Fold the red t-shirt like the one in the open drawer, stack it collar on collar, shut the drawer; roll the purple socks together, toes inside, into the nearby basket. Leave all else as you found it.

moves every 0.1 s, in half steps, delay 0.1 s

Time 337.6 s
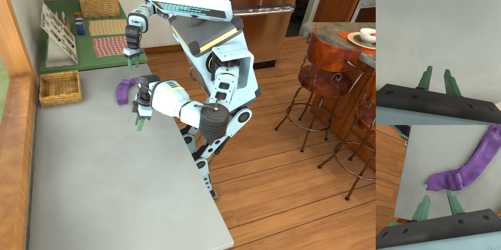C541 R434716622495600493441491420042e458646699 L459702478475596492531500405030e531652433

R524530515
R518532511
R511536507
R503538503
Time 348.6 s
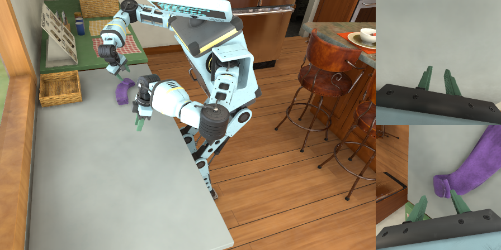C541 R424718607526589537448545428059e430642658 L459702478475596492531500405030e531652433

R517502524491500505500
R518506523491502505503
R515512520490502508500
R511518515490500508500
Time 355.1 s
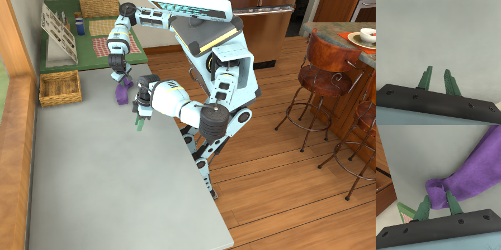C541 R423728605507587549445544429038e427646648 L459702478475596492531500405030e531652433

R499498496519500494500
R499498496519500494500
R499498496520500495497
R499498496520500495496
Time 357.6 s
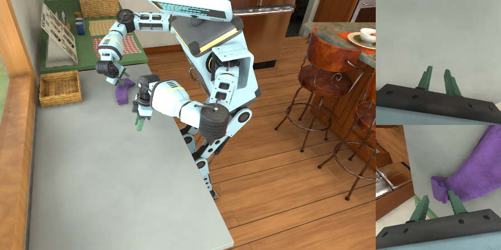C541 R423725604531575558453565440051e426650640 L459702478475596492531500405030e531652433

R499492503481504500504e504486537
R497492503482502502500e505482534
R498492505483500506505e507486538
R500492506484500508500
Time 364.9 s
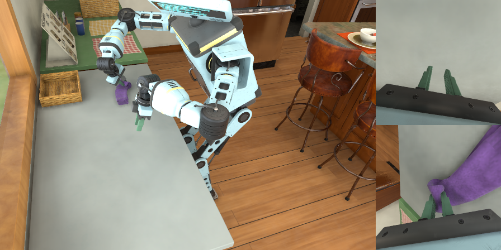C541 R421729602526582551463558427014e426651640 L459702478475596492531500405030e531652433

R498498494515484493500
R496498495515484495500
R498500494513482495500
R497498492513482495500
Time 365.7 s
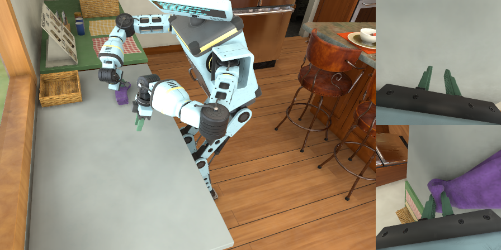C541 R420729599516567572486574434014e426653624 L459702478475596492531500405030e531652433

R497500492510480499500
R499500492510480499500
R499500490508480499500
R497500491506482500500
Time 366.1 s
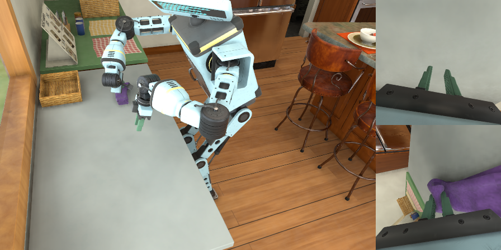C541 R420729597505562579496579438014e427654618 L459702478475596492531500405030e531652433

R498500494506484500500
R498500494504488501500
R499502496504490501500
R499502496503492501500
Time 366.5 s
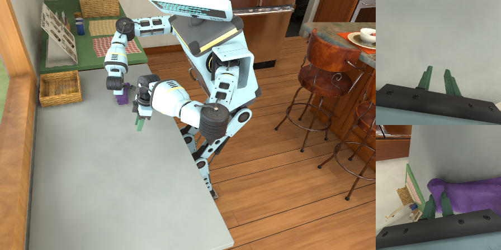C541 R419729595496558581503581442014e428654615 L459702478475596492531500405030e531652433

hold
hold
hold
R500500500497500499500
R500500500495500498503
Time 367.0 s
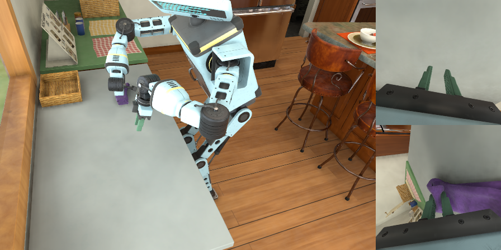C541 R419729595494558581504582442014e428654615 L459702478475596492531500405030e531652433

R502500499491500499500
R501500497487502500500
R499500498485502499500
R499500498482500498505
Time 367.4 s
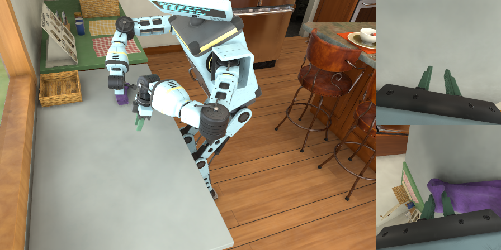C541 R419729595495564577505577436018e427652619 L459702478475596492531500405030e531652433

R499500498480500498500
R501500496480500498503
R501500496480500498500
R501500496481500500504
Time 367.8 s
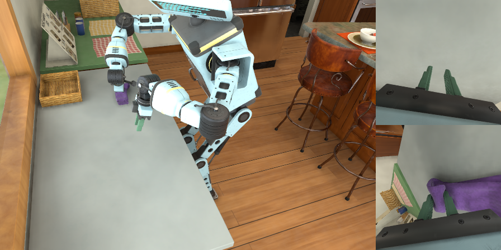C541 R419729594495575566506567426026e426650626 L459702478475596492531500405030e531652433

R500500494480498498500
R502500493482498498504
R502502495482500498500
R500502494480498498505
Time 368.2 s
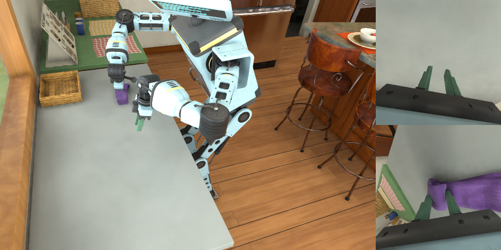C541 R420729593496583555507555417033e426648633 L459702478475596492531500405030e531652433

R500500494480498498500
R502500493480498498506
R501502491480498498500
R501502491482498498505
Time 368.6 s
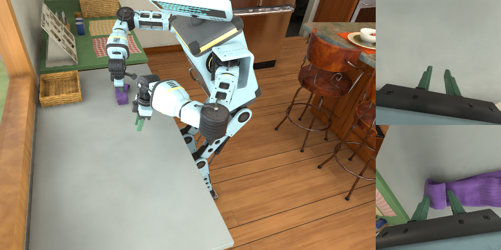C541 R420729591496591542509542410044e426648640 L459702478475596492531500405030e531652433

R502502493485498499500
R502500493487498500500
R501500496489498499500
R501500497493498498500
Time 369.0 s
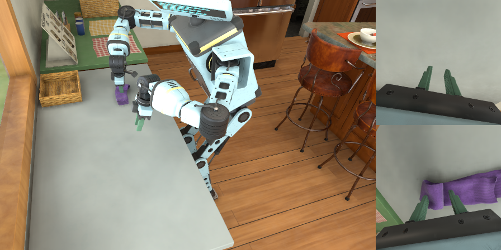C541 R420729590496595532511532406049e427648645 L459702478475596492531500405030e531652433

hold
R500500500500500500503
hold
hold
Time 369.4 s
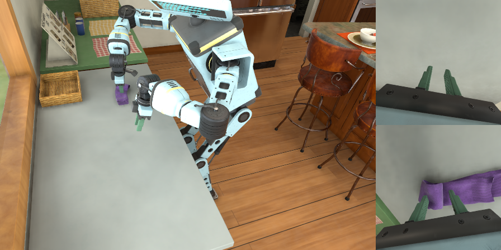C541 R420729589497595530512530405052e427648645 L459702478475596492531500405030e531652433

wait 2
R500500500503500501500
R500498500507500502500
R500494500511500501500e497490472
R500494500513502502504
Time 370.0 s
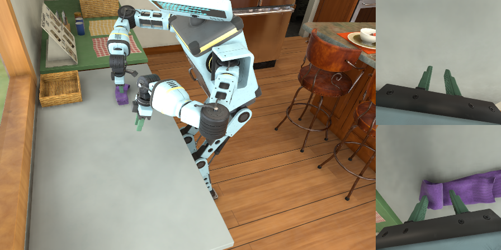C541 R420729590496594534512534407052e426647642 L459702478475597492531500405030e531652433

R500492500513502502500
R499492503513504502507
R501494504509506501500
R502496506502506499516
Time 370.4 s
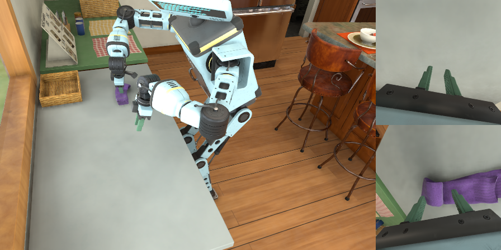C541 R420727590496590543508543410064e426646638 L459702478475596492531500405030e531652433

R501496515494510500500
R503496520487512500505
R502500518485510499500
R500504513485506501503
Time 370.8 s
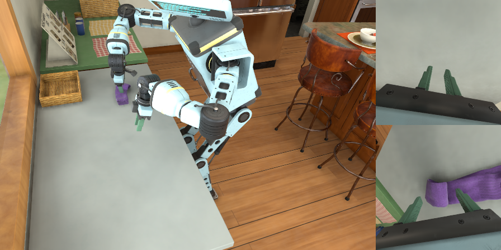C541 R420726593499593536501536407082e427646646 L459702478475596492531500405030e531652433

R501506508485504501500
R502508506483506499500
R500510506483504499500
R499510504483502499500
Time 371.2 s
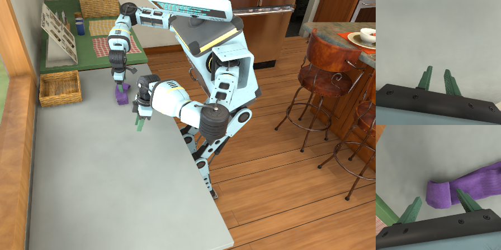C541 R420728595500597524498524403085e429647654 L459702478475596492531500405030e531652433

R501510502483502499500
R501508502483502499500
R501508504481502500500
R501508502481502500500
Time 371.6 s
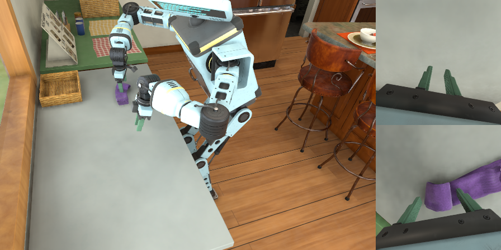C541 R420730596501599511497511401085e431649662 L459702478475596492531500405030e531652433

R501508502483500499500
R501508502484500501500
R500508500485500501500
R500506500485500501500
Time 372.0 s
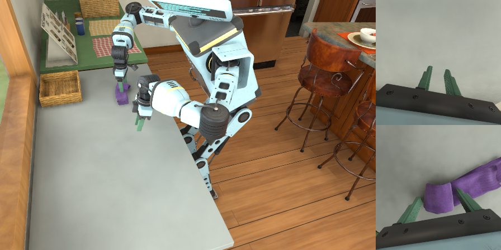C541 R421732596500600498497498400085e434651669 L459702478475596492531500405030e531652433

R500506500487500500500
R500506500490500501500
R500504500492500501500
R502502499494500500500
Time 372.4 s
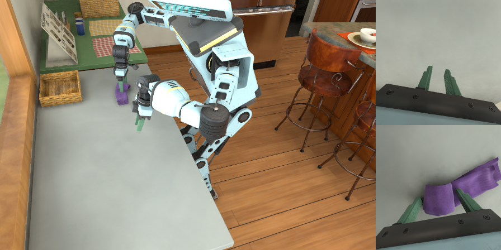C541 R420733596500599490497490401085e436652673 L459702478475596492531500405030e531652433

hold
R500500500
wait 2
R498500501498500501493
R497502503498500501487
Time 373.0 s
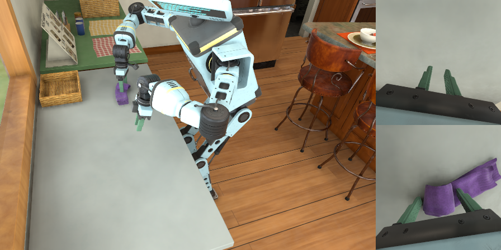C541 R420733596500599488497488401085e437653674 L459702478475596492531500405030e531652433

R497500503
R498500501502500499495
R499498498504500501500
R501496496508500499496
